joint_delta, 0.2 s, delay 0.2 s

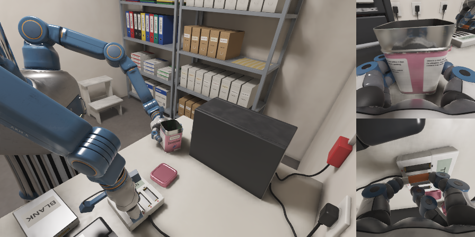R joints 55 55 29 74 -35 44 -138, 504 -474 975, 19 17 -97, -49 87 6, 26, tips 0 -33 116, 16 31 118, -15 1 116. L joints 6 98 16 55 85 46 -68, 619 -153 947, 39 -91 -12, -92 -39 0, 67, tips 0 48 116, 15 -42 117, -15 -42 117. Torso joints 343. Camera 579 -774 1426, 10 84 -53, 100 -8 6

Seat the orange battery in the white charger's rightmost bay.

R501500497506498492503485t500506498i497490497m500501501 L500500500500500500500485t500480496i501518496m501517496
